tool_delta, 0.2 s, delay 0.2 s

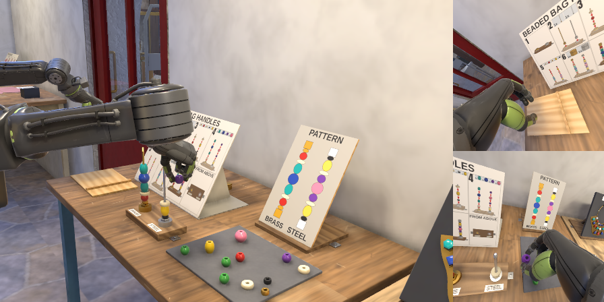R -114 369 1045, -7 95 30, 98 0 22, 8, tips 15 31 124, 16 64 125, 7 45 64, -10 43 57, -22 42 51. L -438 339 1440, 1 100 0, -60 1 -80, 25, tips 15 -27 125, 23 -67 125, 6 -66 126, -10 -40 66, -21 -39 60. Base. Camera 547, 0 27 96, 100 -2 0

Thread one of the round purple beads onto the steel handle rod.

R548466455493499521492t500508498i501493498m500500500r500500500l501500500 L499500500500500500501t500500500i500500500m500499499r500500500l501500499 B500500500
